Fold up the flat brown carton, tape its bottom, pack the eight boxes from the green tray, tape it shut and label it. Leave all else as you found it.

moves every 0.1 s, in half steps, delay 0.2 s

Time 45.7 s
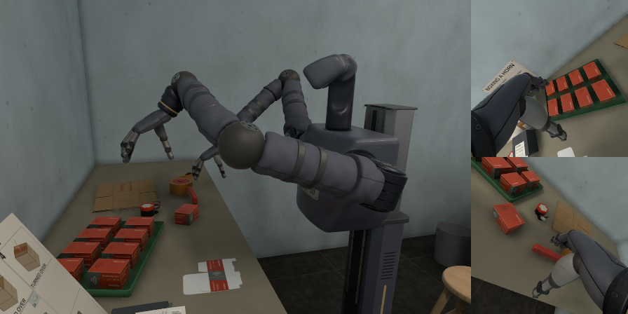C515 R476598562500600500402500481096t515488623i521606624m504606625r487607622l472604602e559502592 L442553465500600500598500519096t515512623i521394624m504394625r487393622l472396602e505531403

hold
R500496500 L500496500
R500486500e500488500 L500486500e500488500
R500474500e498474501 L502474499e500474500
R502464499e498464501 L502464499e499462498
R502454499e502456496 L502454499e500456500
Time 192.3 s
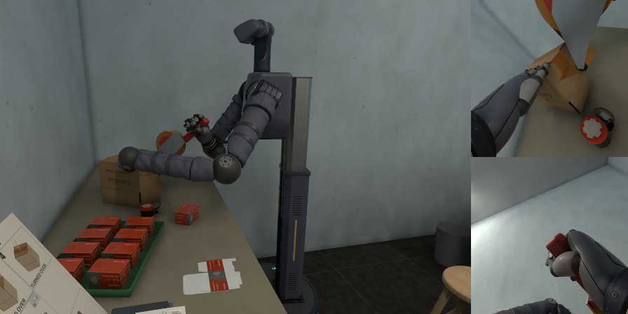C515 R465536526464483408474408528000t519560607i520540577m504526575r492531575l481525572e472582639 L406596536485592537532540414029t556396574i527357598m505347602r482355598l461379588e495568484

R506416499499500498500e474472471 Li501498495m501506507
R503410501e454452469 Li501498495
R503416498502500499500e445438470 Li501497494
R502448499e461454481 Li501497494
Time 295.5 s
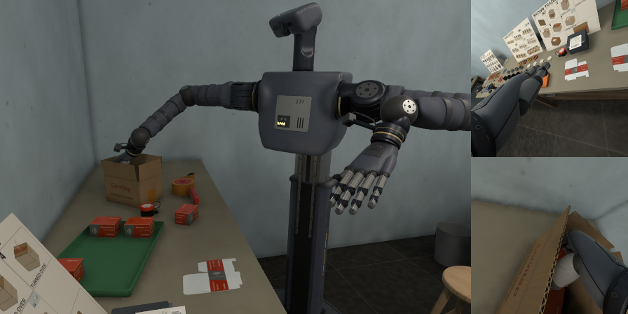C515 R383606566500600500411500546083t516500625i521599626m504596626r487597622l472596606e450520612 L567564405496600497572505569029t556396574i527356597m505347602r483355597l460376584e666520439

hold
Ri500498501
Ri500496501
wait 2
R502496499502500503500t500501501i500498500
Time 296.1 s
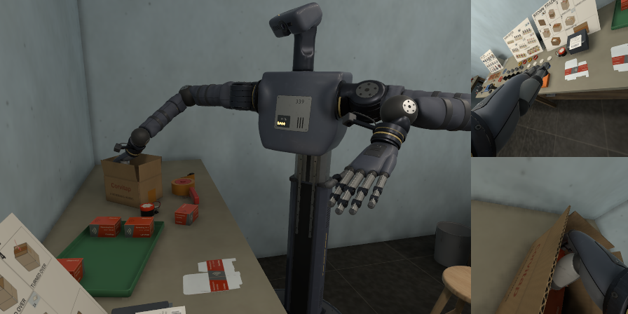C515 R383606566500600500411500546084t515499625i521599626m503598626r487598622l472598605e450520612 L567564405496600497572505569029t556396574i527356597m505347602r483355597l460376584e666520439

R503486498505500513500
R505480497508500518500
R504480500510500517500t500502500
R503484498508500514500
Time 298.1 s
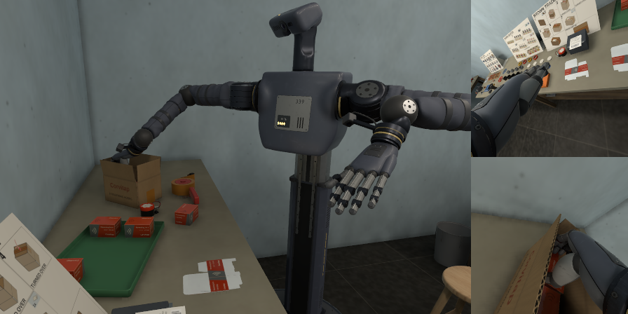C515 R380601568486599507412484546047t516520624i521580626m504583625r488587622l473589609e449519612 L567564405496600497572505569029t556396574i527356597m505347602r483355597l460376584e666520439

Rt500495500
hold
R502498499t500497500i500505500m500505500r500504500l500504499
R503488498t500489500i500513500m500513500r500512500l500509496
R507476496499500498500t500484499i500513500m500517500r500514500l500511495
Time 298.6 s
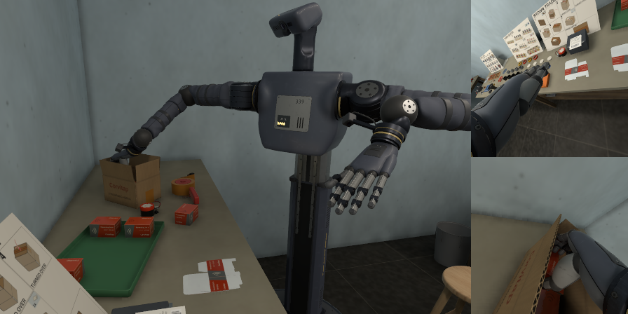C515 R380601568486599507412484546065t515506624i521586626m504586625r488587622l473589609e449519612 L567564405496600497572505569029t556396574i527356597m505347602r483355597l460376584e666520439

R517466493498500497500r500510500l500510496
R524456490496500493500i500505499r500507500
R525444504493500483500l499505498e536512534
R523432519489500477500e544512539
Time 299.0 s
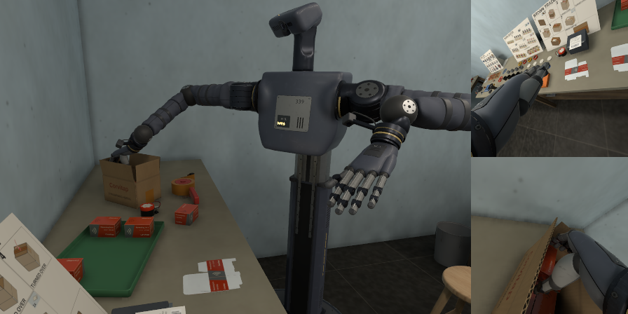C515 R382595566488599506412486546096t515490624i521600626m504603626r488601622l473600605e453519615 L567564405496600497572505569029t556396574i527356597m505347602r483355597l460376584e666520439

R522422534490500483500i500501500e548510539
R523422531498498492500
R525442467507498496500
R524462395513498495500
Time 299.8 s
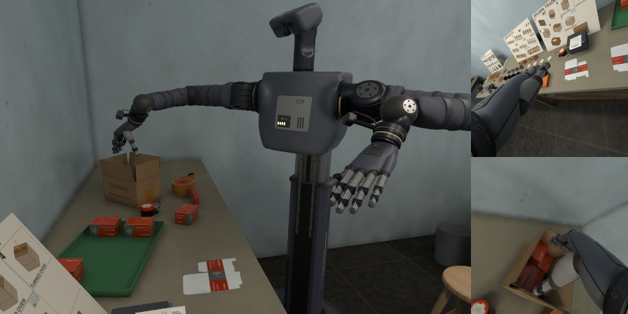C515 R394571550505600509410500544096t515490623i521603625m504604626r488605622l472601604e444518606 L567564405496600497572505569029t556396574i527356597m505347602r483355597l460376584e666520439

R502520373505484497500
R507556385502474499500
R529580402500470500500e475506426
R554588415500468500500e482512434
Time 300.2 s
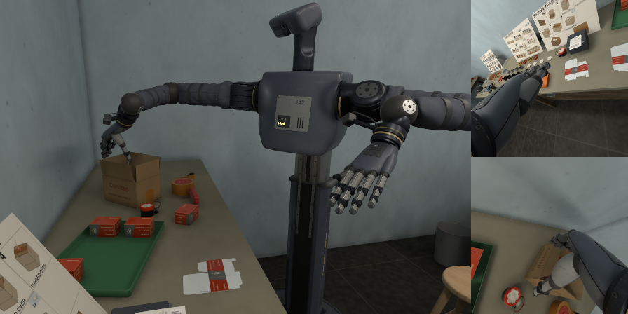C515 R395572521506598516406500535096t515490623i521603625m504604626r488605622l472601604e432516581 L567564405496600496572505569029t556396574i527356597m505347602r483355597l460376584e666520439

R574586420498468501500e487520438
R585580423497470499500e490526432
R593574425497470499500e493524425
R591564433498474501500e497528428
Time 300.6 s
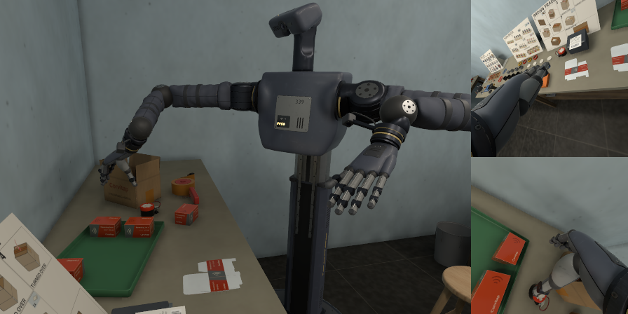C515 R408591502502598518401500512096t515490623i521603625m504604626r488605622l472601604e428520566 L567564405496600496572505569029t556396574i527356597m505347602r483355597l460376584e666520439

R556538460500484500500e500516452
R519512489e500502484
Re500498500
hold
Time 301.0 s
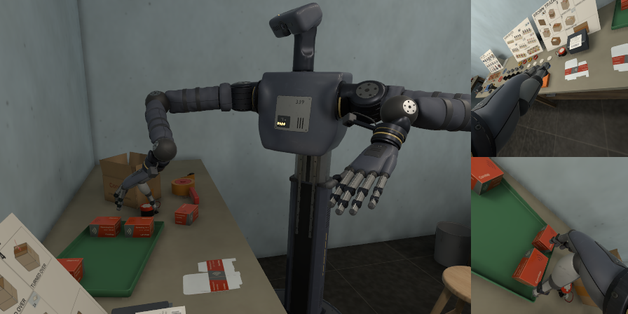C515 R423602490499598518400500496096t515490623i521603625m504604626r488605622l472601604e428524555 L567564405496600497572505569029t556396574i527356597m505347602r483355597l460376584e666520439

hold
R499500498
R499516498
R500542500500502500500
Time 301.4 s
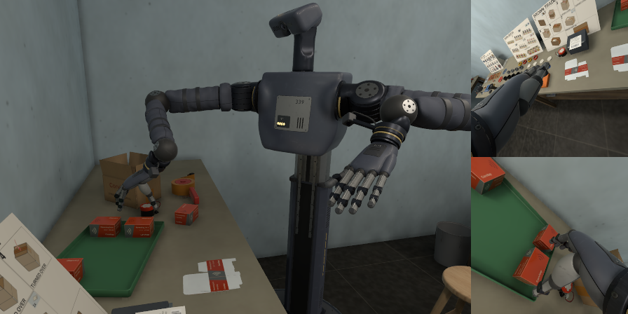C515 R422602491500598518400500496096t515490623i521603625m504604626r488605622l472601604e428523555 L567564405496600497572505569029t556396574i527356597m505347602r483355597l460376584e666520439

R499558503500504500500
R498554501
R500544500
R502538499
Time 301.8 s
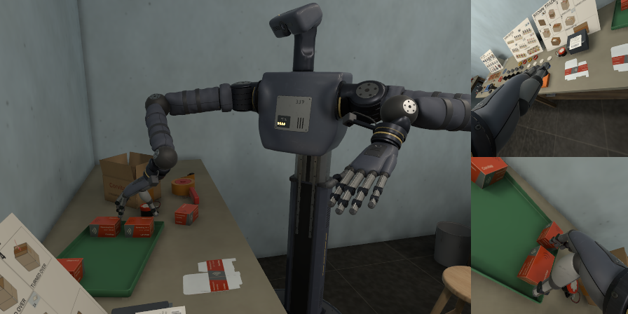C515 R422611491500598518400500498096t515490623i521603625m504604626r488605622l472601604e429528552 L567564405496600497572505569029t556396574i527356597m505347602r483355597l460376584e666520439

R500526500
R498510501
hold
hold
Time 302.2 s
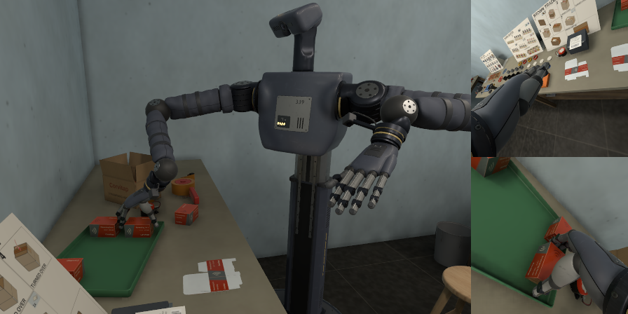C515 R422618490500598518400500498096t515490623i521603625m504604626r488605622l472601604e429531551 L567564405496600497572505569029t556396574i527356597m505347602r483355597l460376584e666520439

R503500501t500507501i500495501m500496500r500497500l500496502
R503500501498500501500t500514501i500487501m500489500r500489500l500491504
Rm500489500r500489500l500495502
R501500502t500501500i500499500m500496500r500491500l500497501
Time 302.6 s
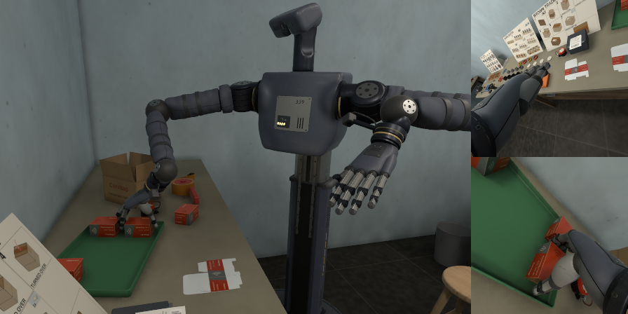C515 R422619491500598517400500498092t515494624i521600626m504602626r488602622l472598606e429531551 L567564405496600497572505569029t556396574i527356597m505347602r483355597l460376584e666520439

Rt500502501i500502500r500501500
R500494500t500511501i500498500m500499500r500501500
R500470500t500519501i500492501m500496500r500499500
R497442502t501522500i500489501m500493500e494468517
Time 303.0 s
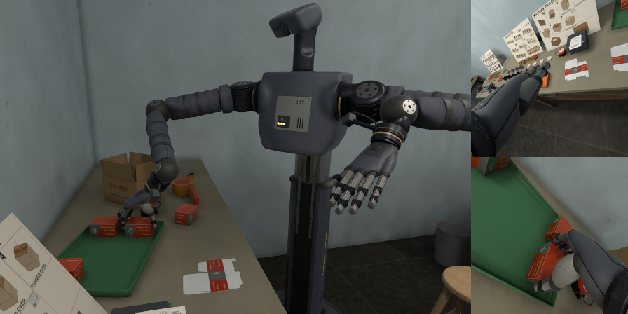C515 R423618491499599517400500498082t515499625i521595626m504595626r488596622l473589609e429531551 L567564405496600497572505569029t556396574i527356597m505347602r483355597l460376584e666520439

R489426509500502500500r500496500
R476420519500506500500l499503499
R450422536502514499500t500519500r500496500
R427426554502520499500t499519500
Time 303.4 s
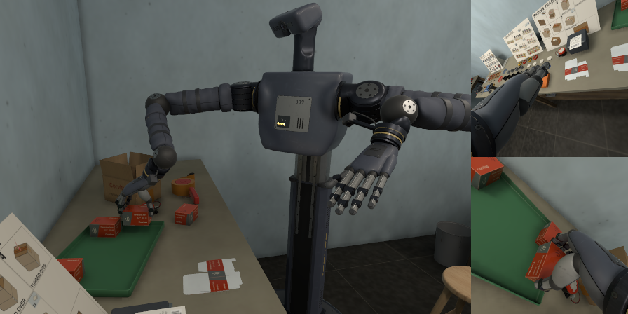C515 R421606492499599516400500499078t516501625i521595626m504595626r487595622l473589609e428526555 L567564405496600497572505569029t556396574i527356597m505347602r483355597l460376584e666520439

R418428566500524500500
R420426573500526500500
R429418576500528500500e510474561
R440414579500530500500
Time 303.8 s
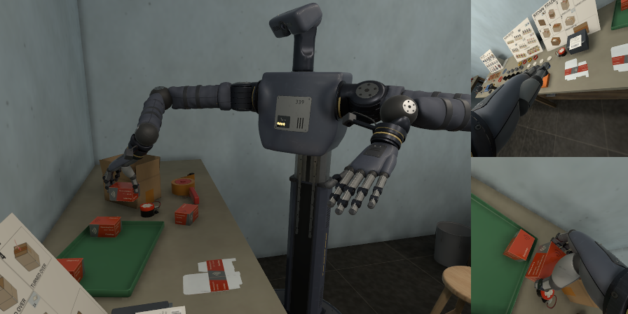C515 R403587506503599516402500518078t516501625i521594626m504595626r487595622l473590609e429519573 L567564405496600497572505569029t556396574i527356597m505347602r483355597l460376584e666520439

R464420588501530502500
R484432600503526501500
R498458615502518499500
R504486625500510500500
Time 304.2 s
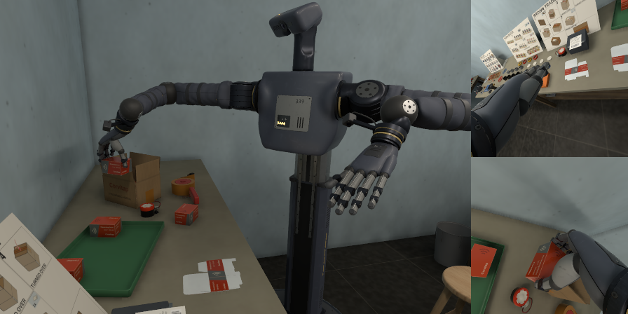C515 R394570526506599516408500539078t516501625i521594626m504595626r487595622l473591609e434515588 L567564405496600497572505569029t556396574i527356597m505347602r483355597l460376584e666520439

R494500629500506500500
R481502629500504500500e568518588
R474504629503504501500e566520577
R474504617503504501500e563520565
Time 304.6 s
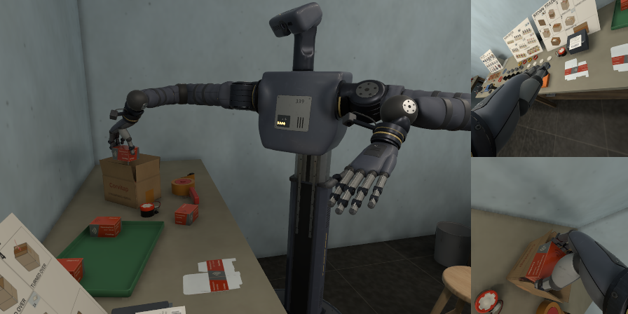C515 R394568551508599515410500544078t516501625i521594626m504595626r487595622l473591609e443517604 L567564405496600497572505569029t556396574i527356597m505347602r483355597l460376584e666520439

R484502572e536508534
R495500524e514504513
R500500500500500500500t498519500r501496500e500500500
hold
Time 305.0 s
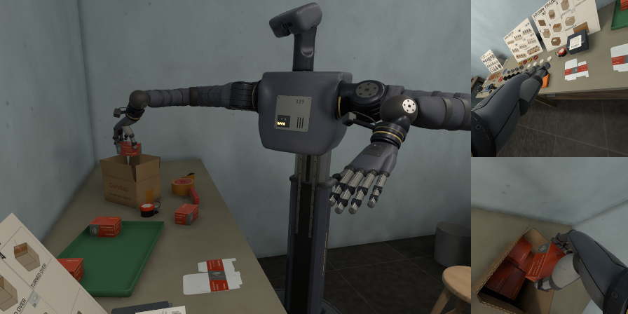C515 R389569571508599515411500545078t516501625i521594626m504595626r487595622l473591609e456521618 L567564405496600496572505569029t556396574i527356597m505347602r483355597l460376584e666520439

hold
R497526499500502500500
R495558503500506500500
R494566510
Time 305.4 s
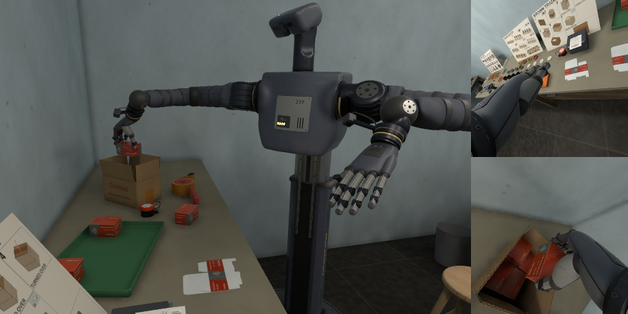C515 R389571571508599515411500546078t515501625i521594626m504595626r488595621l473591609e455520618 L567564405496600497572505569029t556396574i527356597m505347602r483355597l460376584e666520439

R498562520
R505556532500502500500
R507552540e518506515
R505550532
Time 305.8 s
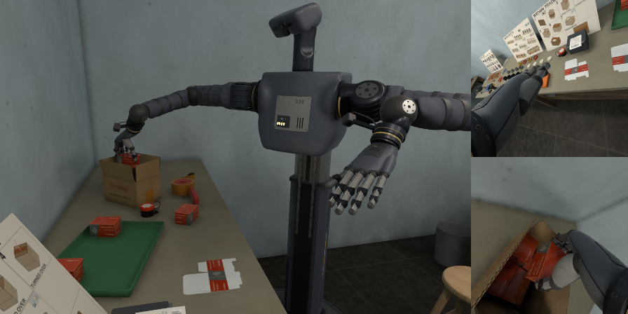C515 R388584574509598515412500548078t515501625i521594626m504595626r488595621l473591609e455520617 L567564405496600497572505569029t556396574i527356597m505347602r483355597l460376584e666520439

R501546518
R501542506
R500536500
R500534500
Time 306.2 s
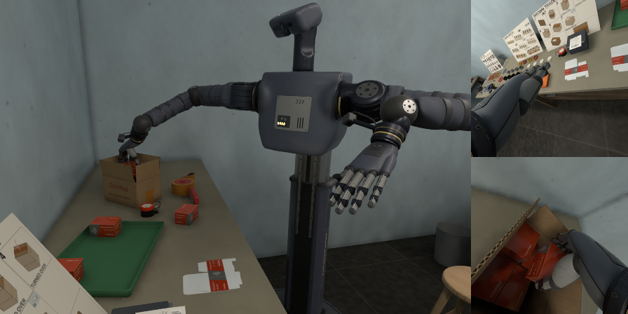C515 R389596580509598515413500549078t515501625i521594626m504595626r488595621l473591609e457520619 L567564405496600497572505569029t556396574i527356597m505347602r483355597l460376584e666520439

R501532502
R500532500
R500530500
R502518499t500519500r500495501
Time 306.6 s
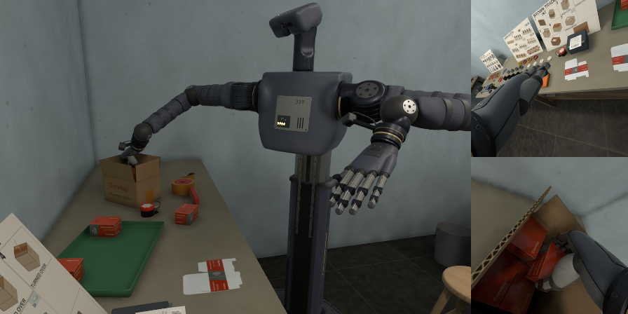C515 R389603580509598515413500549078t515501625i521594626m504595626r488595621l473591609e454519616 L567564405496600497572505569029t556396574i527356597m505347602r483355597l460376584e666520439

R500506500
hold
hold
Rt500514501i499492501m500495500r500497500
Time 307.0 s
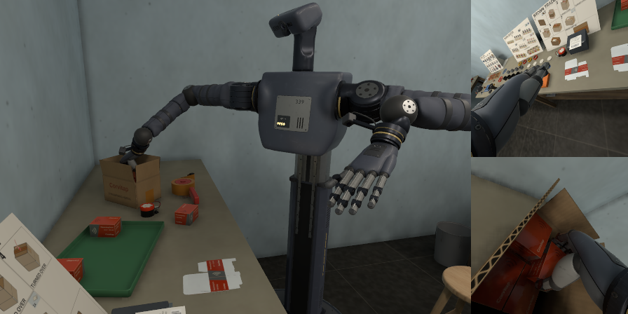C515 R389606580509598515413500549078t515501625i521594626m504595626r488595622l473591609e453519615 L567564405496600497572505569029t556396574i527356597m505347602r483355597l460376584e666520439

Rt500505500i500497500m500498500r500499500l500501500
Rt500499500i500501500m500501500r500501500
Rt500498500i500503500m500503500r500503500l500502499
Rt500498500i500504500m500504500r500504500l500503499
Rt500497500i500504500m500504500r500504500l500504499
hold
Rt500497500i501500500l500506497
R502498499501500502500i500499500r500501500
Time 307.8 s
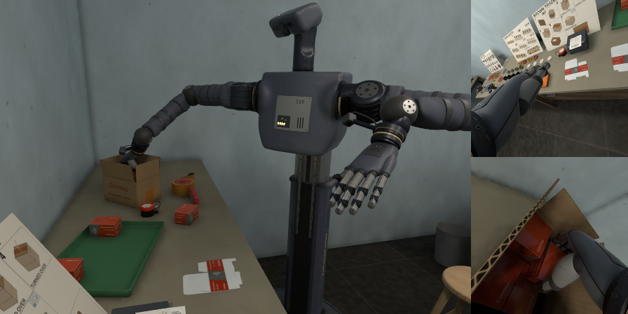C515 R389606580509598515413500549088t515496624i521600626m504599626r487599622l473594607e453519615 L567564405496600497572505569029t556396574i527356597m505347602r483355597l460376584e666520439

R502490499503500510500i500501500
R503484498506500515500i500501500
R505482497510500517500
R503482498510500517500
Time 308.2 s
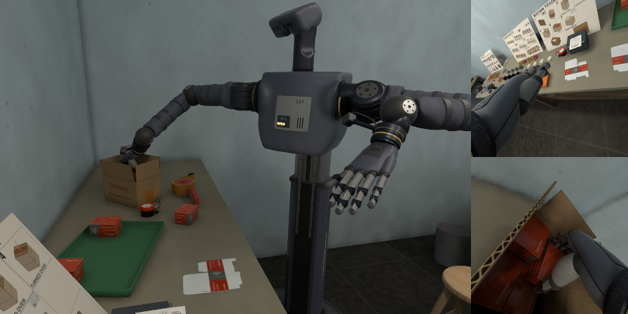C515 R389604580503598518413494548091t515494624i521601626m504600626r487601622l473598605e453519616 L567564405496600497572505569029t556396574i527356597m505347602r483355597l460376584e666520439

R502488499506500510500
hold
Rt500499500
hold
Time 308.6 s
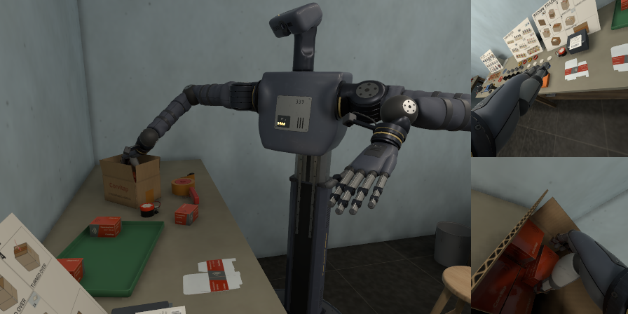C515 R389601580494597522414484548091t515494624i521600626m504600626r487601622l473599605e453519616 L567564405496600497572505569029t556396574i527356597m505347602r483355597l460376584e666520439

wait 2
R497500502t500508500i500493500m500492500r500493500l500492503
R493500504t500512500i500489500m500489500r500489500l500490504
R491500505t500510500i500490500m500489500r500489500l499495502
R491500505t500501500i500501500m500499500r500495500l499501500
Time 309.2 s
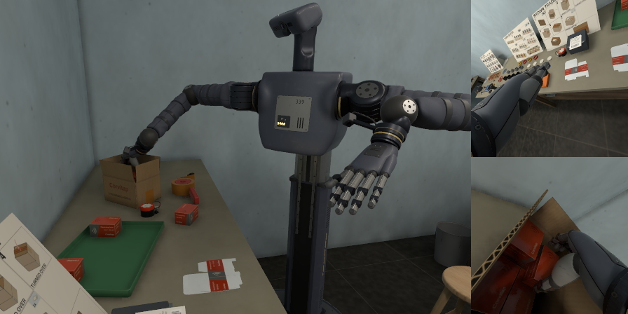C515 R389601580495597522414484548078t515500625i521593626m504593626r487594622l473590609e453519616 L567564405496600497572505569029t556396574i527356597m505347602r483355597l460376584e666520439

R491500505t500508500i500497500m500497500r500497500l499501500e499504498
R491500505502500499500t500516500i499492500m500496500e499506498
R491500505t501521499i499489500m500493499
R493500504t501516498i500491499m500494499r500495500l500496500
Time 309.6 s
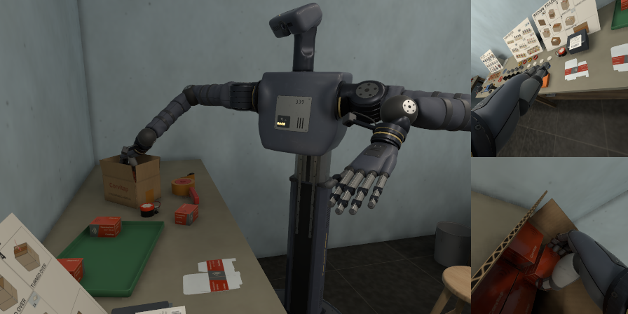C515 R387601581495597523414484548067t515507625i521589626m504589626r487588622l472589609e453519616 L567564405496600497572505569029t556396574i527356597m505347602r483355597l460376584e666520439

R497500502t500510498i500491499m500491499r500489500l500489500
Rt500506499r500488500l500489499
R498502501t500503499m500494500r500490500l500492499
Rt500502500r500494500l500495500
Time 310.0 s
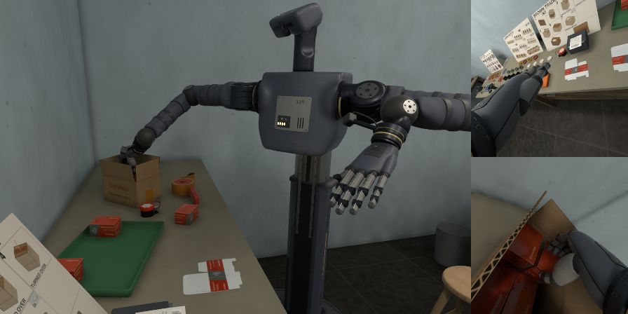C515 R386601582495597523414484548043t515520624i521578625m504577624r487578622l472578609e453519615 L567564405496600497572505569029t556396574i527356597m505347602r483355597l460376584e666520439

R498500501t500501500i500498500
R502490499t500495502i500505502m500506502r500506501l500505501
R505478497499500498500t500481502i500516502m500519502r500518501l500518499
R516468491498500497500t500473499i501524499m500527500r500527500l499525495
